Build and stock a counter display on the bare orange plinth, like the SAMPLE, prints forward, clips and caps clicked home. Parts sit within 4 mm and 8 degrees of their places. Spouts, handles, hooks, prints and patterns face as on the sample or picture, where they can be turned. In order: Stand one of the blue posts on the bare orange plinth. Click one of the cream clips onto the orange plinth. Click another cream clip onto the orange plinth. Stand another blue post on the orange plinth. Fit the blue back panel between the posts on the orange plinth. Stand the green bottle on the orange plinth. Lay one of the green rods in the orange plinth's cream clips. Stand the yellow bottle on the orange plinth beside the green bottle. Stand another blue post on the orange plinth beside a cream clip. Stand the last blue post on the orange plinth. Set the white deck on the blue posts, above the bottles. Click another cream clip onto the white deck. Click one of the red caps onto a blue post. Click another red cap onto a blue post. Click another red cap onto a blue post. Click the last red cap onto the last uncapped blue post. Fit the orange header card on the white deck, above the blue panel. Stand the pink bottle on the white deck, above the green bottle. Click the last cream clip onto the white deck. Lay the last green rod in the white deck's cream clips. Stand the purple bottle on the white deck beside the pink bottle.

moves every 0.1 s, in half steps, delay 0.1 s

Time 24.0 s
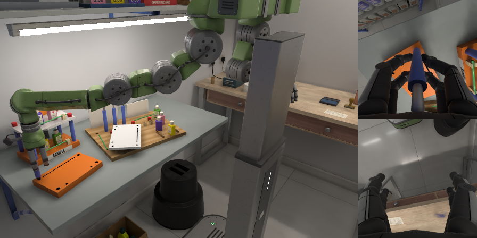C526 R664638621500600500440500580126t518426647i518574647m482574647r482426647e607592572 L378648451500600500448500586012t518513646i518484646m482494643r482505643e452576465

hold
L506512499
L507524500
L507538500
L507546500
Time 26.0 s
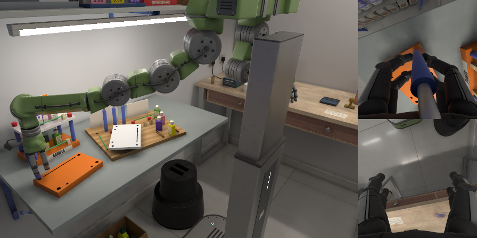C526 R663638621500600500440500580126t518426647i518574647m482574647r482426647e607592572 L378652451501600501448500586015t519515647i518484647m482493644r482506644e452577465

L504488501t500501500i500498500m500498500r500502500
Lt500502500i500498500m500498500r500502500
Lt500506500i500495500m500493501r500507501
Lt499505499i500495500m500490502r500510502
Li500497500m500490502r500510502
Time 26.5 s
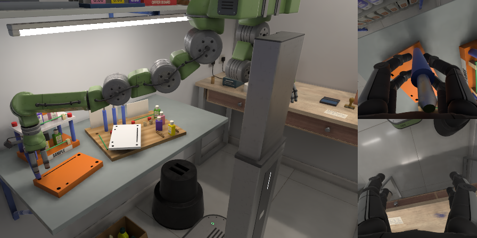C526 R664638621500600500440500580126t518426647i518574647m482574647r482426647e607592572 L378651451501600501448500586025t519520647i518480647m482487644r482513644e452577465

Lm500492502r500508502
L503496500
L503490500m500497501r500503501
L503486500
L498490499501500498500
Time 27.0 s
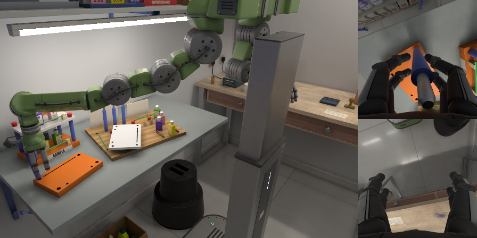C526 R664638621500600500440500580126t518426647i518574647m482574647r482426647e607592572 L378649451501600501448500586027t518521646i518478647m482479646r482520646e452577465

L497496498r500501500
L495498496502500497500
L498502496
L498498496501500498500
hold
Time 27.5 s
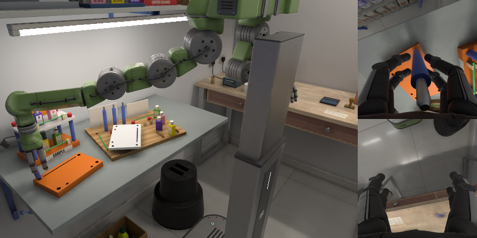C526 R664638621500600500440500580126t518426647i518574647m482574647r482426647e607592572 L377649450504600502448500586027t518521646i518478647m482479647r482521647e448570464

hold
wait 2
Lt500498500i500503500m500503500r500497500
Lt500492500i500509500m500505500r500492500
Lt500493500i500505500r500495500
Li500505500m500505500r500495500
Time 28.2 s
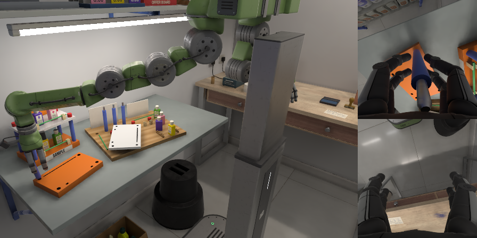C526 R664638621500600500440500580126t518426647i518574647m482574647r482426647e607592572 L376649450504600502448500586018t518517647i518483647m482482647r482517647e448570464

Lt500501500i500501500m500505500r500495500
Lt500499500m500502500r500498500
Lt500489496i500516494m500513495r500487495
Lt500480491i500528486m500524487r500476487
Lt500476488i500534481m500529483r500471483
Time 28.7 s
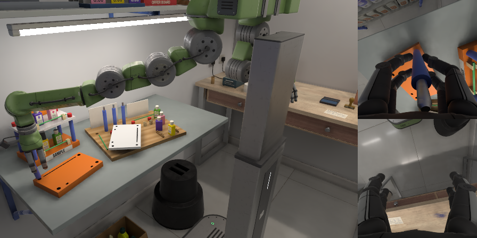C526 R664638621500600500440500580126t518426647i518574647m482574647r482426647e607592572 L377649450504600502448500586014t518515647i518485647m482491645r482508645e448570464

L503498500t500479489i500530483m500520488r500480488
Lt500479490i500530485m500518490r500482490
Lt500480491i500528486m500517491r500483491
Lt500481491
Lt500481492i500527487m500516492r500484492
L506498502t500482492
L509496502
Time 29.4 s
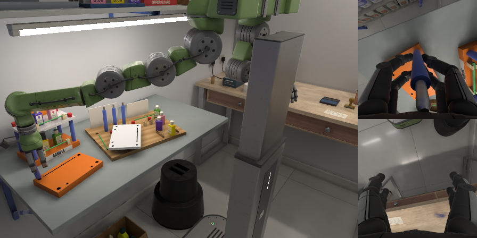C526 R664638621500600500440500580126t518426647i518574647m482574647r482426647e607592572 L377649450504600502448500586012t518514646i518485646m482494643r482505643e449570464

L510498503i500526488m500515493r500485492
L510498503t500483492i500525489m500514493r500486493
L510498503i500524489m500513493r500487493
Lt500484493i500523489m500512494r500488494
Li500523490
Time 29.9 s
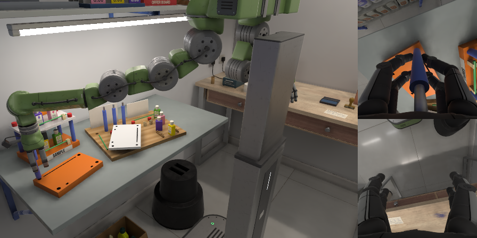C526 R664638621500600500440500580126t518426647i518574647m482574647r482426647e607592572 L378649451503600502448500586012t518514646i518485647m482494643r482505643e451574465

Lt500485493
Li500522490m500511494r500489494
L507500500
L510502500
L510504500
L510506500
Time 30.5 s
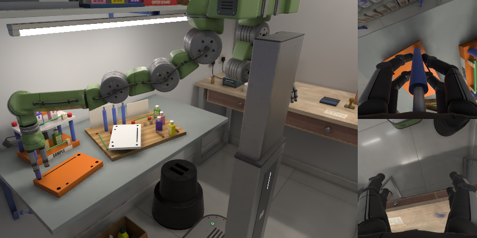C526 R664638621500600500440500580126t518426647i518574647m482574647r482426647e607592572 L378649451503600502448500586013t519514646i518485647m482494643r482505643e452575465

L510510500
L512514501t500484493i500523489m500512494r500488494
hold
Lt500483493i500524489m500513493r500487493
hold
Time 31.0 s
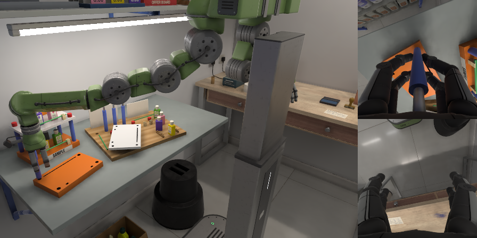C526 R664638621500600500440500580126t518426647i518574647m482574647r482426647e607592572 L379649451502600502448499586012t519514646i518485646m482494643r482505643e452576465

hold
L513524502502498494500
L518536503
L520540503502500491500
L519542502
L519542502
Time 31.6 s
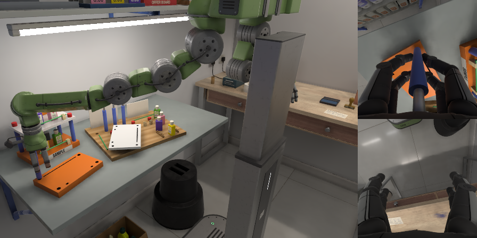C526 R665639622500600500440500580126t518426647i518574647m482574647r482426647e607592572 L379650451501600501448500586012t519514646i518486646m482494643r482505643e452576465

hold
hold
hold
L523552503506498489500
L530568503505498486500
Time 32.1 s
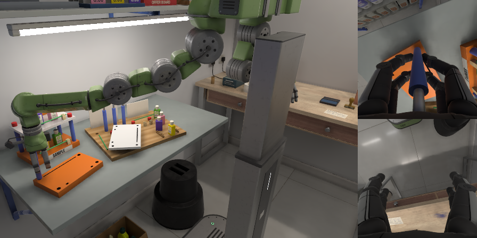C526 R664639622500600500440500580126t518426647i518574647m482574647r482426647e607592572 L379651451501600501448499586012t519514646i518486646m482494643r482505643e452577465

L530568503505500486500
L532572504
L532574504
hold
hold
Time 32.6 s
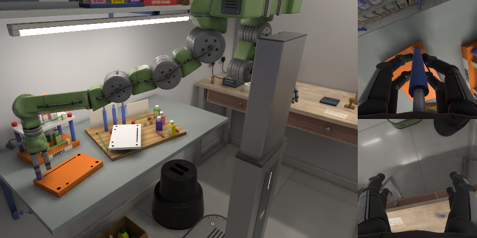C526 R665639622499600500440500580126t518426647i518574647m482574647r482426647e607592572 L379652451500600501448499586012t519514646i518486646m482494643r482505643e451575464

L528562503
L523552503
L519544502
L516536502
hold
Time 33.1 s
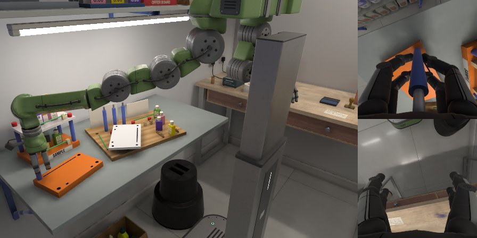C526 R665639621500600500440500580126t518426647i518574647m482574647r482426647e607592572 L379652451502600502448499585012t519514646i518486646m482494643r482505643e450573464

L519536502
hold
hold
L514526501t500491497i500512496m500507497r500493497
L512516501t500501500i500501500m500501500r500499500
L507508500i500499500m500499500r500501500
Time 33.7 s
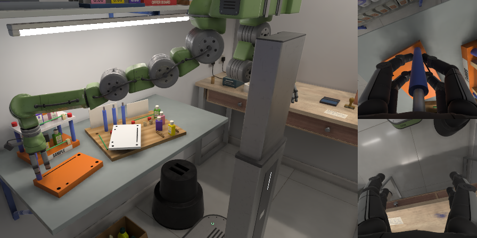C526 R665639622500600500440500580126t518426647i518574647m482574647r482426647e607592572 L379652451503600503448499585013t519514647i518485646m482494643r482505643e449572464

L504502501t500501500i500499500m500499500r500502500
L504498501t500502500i500498500m500498500e491482498
Lt500502500i500498500m500497500r500502500e496492499
L507498500t500506499i500494499m500491501r500509501e500498500
Lt500504500i500495500m500490502r500511502e500498500
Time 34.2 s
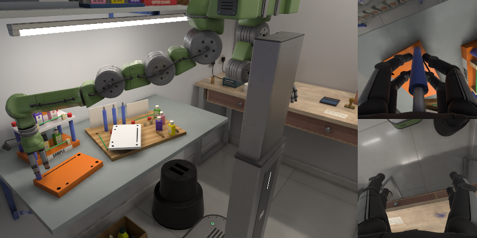C526 R664638621500600500440500580126t518426647i518574647m482574647r482426647e607592572 L378651451506600504448500585019t519518647i518482647m482491644r482508644e448569464

Li500497500m500490502r500511502e498498499
Lr500507502
Lm500496501
L506504499r500502501
L506508499501500498500
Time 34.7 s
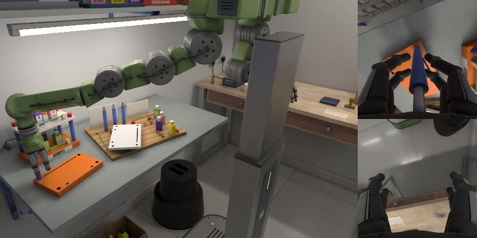C526 R664638621500600500440500580126t518426647i518574647m482574647r482426647e607592572 L379651451507600504448500585027t519521647i518478647m482480646r482520646e448569464

L507512500
L512514501r500501500
L512514501e509524502
L513514500501500496500
L513514500e512532504
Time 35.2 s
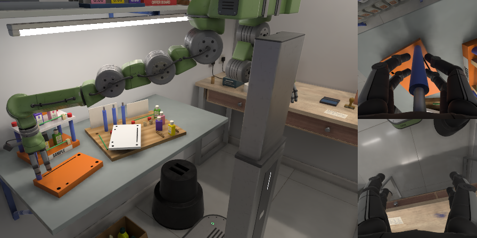C526 R664638621500600500440500580126t518426647i518574647m482574647r482426647e607592572 L379651451507600504448500585027t519522647i518478647m482479646r482521647e447569464

L512514501
L509508502501500498500
L507504500
L503500500500500500500
L501496498
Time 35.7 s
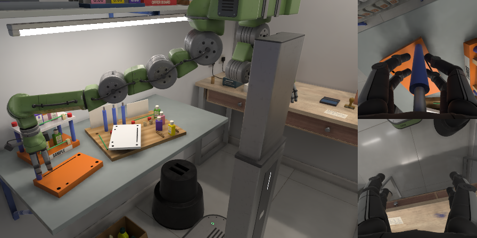C526 R664638621500600500440500580126t518426647i518574647m482574647r482426647e607592573 L380651451508600504448501585027t519521647i518478647m482479646r482521647e450575464

hold
hold
hold
L503476500
L503450500
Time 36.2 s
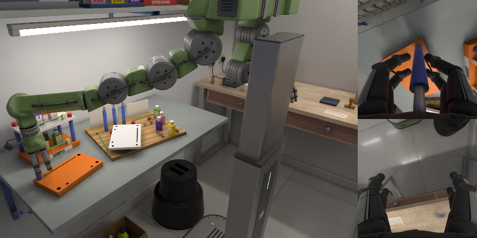C526 R664638621500600500440500580126t518426647i518574647m482574647r482426647e607592573 L380649451507600503448501585027t519521647i518478647m482479646r482521647e450575464

L503420500
L504402501
L503402500
L503416502
L507440508
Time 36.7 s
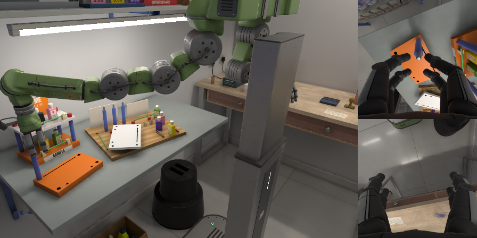C526 R664638621500600500440500580126t518426647i518574647m482574647r482426647e607592572 L380627451507600503448501585027t519521647i518478647m482479646r482521647e451570464

L515464516502500497500
L529486535504500495500
L543500555505498494500
L559516578506498492500
L570526593507498490500
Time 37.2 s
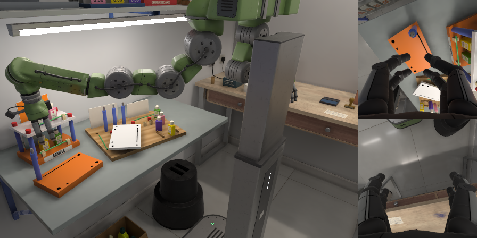C526 R664638621500600500440500580126t518426647i518574647m482574647r482426647e607592572 L388624463510599507447500585027t519521647i518478647m482479646r482521647e457573470

L575532600508496489500
L575534602510496487500
L575532602508496486500
L575532602508498486500
L575528600510498487500
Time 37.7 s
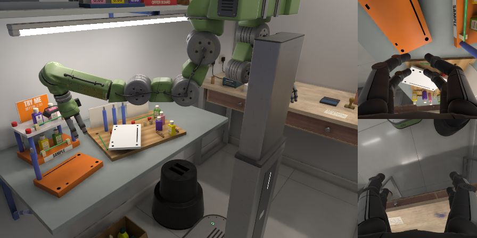C526 R664638621500600500440500580126t518426647i518574647m482574647r482426647e607592572 L408632490520597514445500583027t519521647i518478647m482479646r482521647e472583481

L575526602510496487500
L575524602510496487500
L577524604510498487500
L577522604510498487500
L575520602510496487500
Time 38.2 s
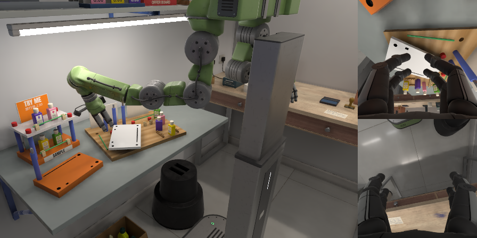C526 R664638621500600500440500580126t518426647i518574647m482574647r482426647e607592572 L428639518529593522443499582027t519521647i518478647m482479646r482521647e484591489

L575520602510496487500
L575520602510496487500
L575518602508498489500
L577518601508498489500
L575516600510496487500
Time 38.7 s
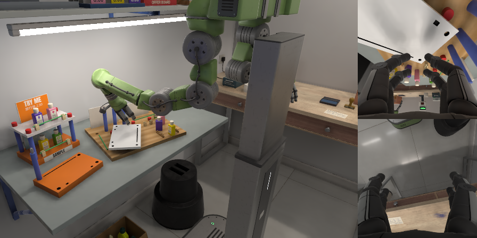C526 R664638622500600500440500580126t518426647i518574647m482574647r482426647e607592573 L448643546538588529440500580027t519521647i518478647m482479646r482521647e493602495

L572516597510496487500
L561518584508498489500
L549520568506498492500
L531522541505498496500
L515520519504498498500
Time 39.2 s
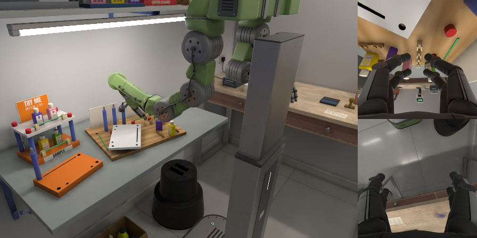C526 R664638622500600500440500580126t518426647i518574647m482574647r482426647e607592573 L463649567544583534439501579027t519521647i518478647m482479646r482521647e496611501

L505514504
hold
hold
hold
hold
hold
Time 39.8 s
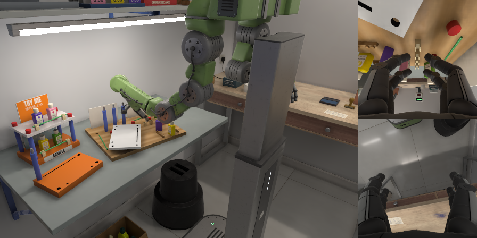C526 R664638622500600500440500580126t518426647i518574647m482574647r482426647e607592573 L464650568545583535438500579027t519521647i518478647m482479646r482521647e497612501

hold
L499500494
hold
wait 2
L501512498500502500500t499498499i500502499m500501500r500498499
L501526498t499493498i500509498m500507498r500491498
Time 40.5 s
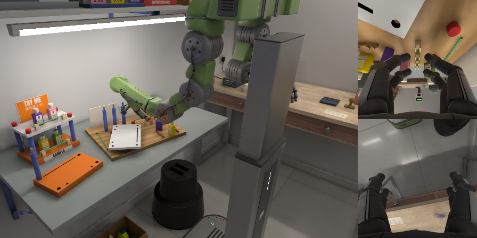C526 R664638622500600500440500580126t518426647i518574647m482574647r482426647e607592573 L463651567545583535439500579027t519521647i518478646m482479646r482521647e497612501

L501534498t500498500i500502500m500501500r500498500
L500532497t500494499i500508498m500508498r500492498
L500520497t500502501i500498501m500498501r500503501
L500506497502500501500i500498501m500498501
hold
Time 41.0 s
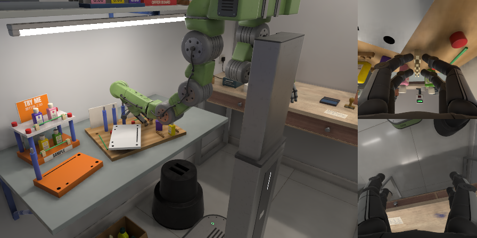C526 R664638622500600500440500580126t518426647i518574647m482574647r482426647e607592573 L463658568545582534439500579016t518517646i518484645m482484645r482516645e497613501

Lr500502501
Lt500497500i500502500m500502500r500498500
Lt500495500i500505500m500504500r500496500
Lr500495500
Lt500495500i500505500m500504500r500496500
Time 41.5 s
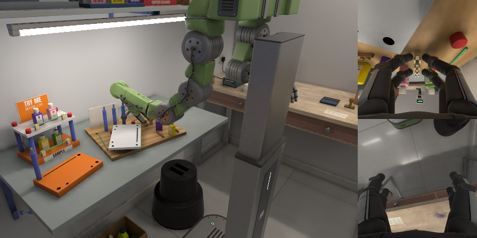C526 R664638622500600500440500580126t518426647i518574647m482574647r482426647e607592573 L463658568545582534439500579013t518515647i518485646m482484646r482516646e497614500

Lt500495500i500505500m500504500r500495500
Lt500498500i500502500m500504500r500495500
Lt500501500i500500499m500504501
Li500500499m500504500r500495500
Lm500505500r500495500
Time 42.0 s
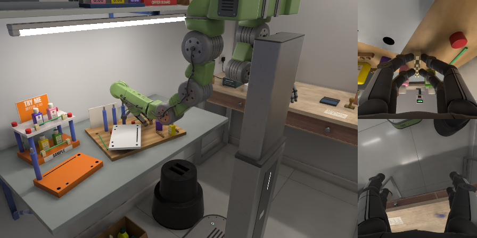C526 R664638622500600500440500580126t518426647i518574647m482574647r482426647e607592573 L463658567545582534439500579012t518514647i518486647m482489647r482510647e497614500

Lm500506500r500495500
Lr500496500
Lt500494498i500507498m500507497r500493497
Lt500493497i500509497m500508495r500491495
Lt500493497
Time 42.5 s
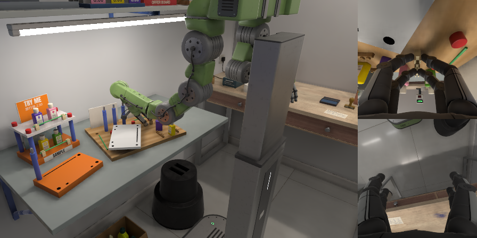C526 R664638622500600500440500580126t518426647i518574647m482574647r482426647e607592573 L463658567545582535439500579009t518512646i518487646m482494646r482506646e497614500

Lt500492497i500510496m500509495r500490495
Lt500492497i500512495m500510495r500489495
Lt500491497i500513495m500512495r500488495
L501494498t500490496i500514494m500513494r500487494
L500478497i500515494m500514494r500486494
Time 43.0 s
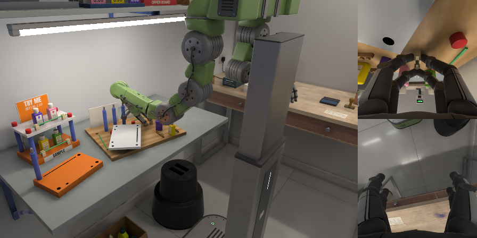C526 R664638622500600500440500580126t518426647i518574647m482574647r482426647e607592573 L463658568545582534439500579008t518511646i518487646m482494646r482505646e497614500

L498462493t500489495i500517493m500515493r500485492
L490450480500498500500t500488495i500518492m500516492r500484492
L484446465500496500500
L469446441502494501500t500487494i500519491m500518490r500482490
L458450420500490503500t500485493i500521490m500520489r500480489
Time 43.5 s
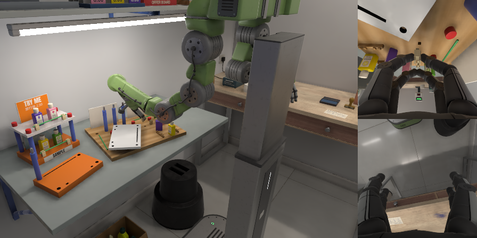C526 R664639622500600500440500580126t518426647i518574647m482574647r482426647e607592573 L459645561543583536437499578007t518511646i518488646m482494646r482505646e496610498

L448462400499488502500i500522489m500521488r500479488
L445476388500486500500t500484492i500524488m500522488r500478487
L444490382500486500500t500483492i500525488m500523487r500477487
L444498382499486502500t500482491i500526487m500524486r500476486
L444506379497486500500t500481491i500527486m500525485r500475485
